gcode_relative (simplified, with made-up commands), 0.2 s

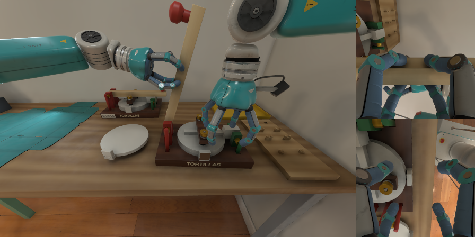R 412 -28 150, 0 0 -100, -84 54 0, 80, tips 0 -47 123, 46 0 123, 0 46 123, -46 0 123. L 494 106 261, 21 -94 -26, 73 -2 68, 37, tips 0 25 122, 25 0 122, 0 -25 122, -25 0 122. Base. Head 14 31. Camera 163 22 327, 83 21 -52, 25 -97 0

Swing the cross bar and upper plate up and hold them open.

T1 G91 G1 X35.9 Y20.9 Z0.7
T2 G91 G1 X-3.4 Y14.2 Z1.7 A-4.8 B-1.3 C0.1 S22.2
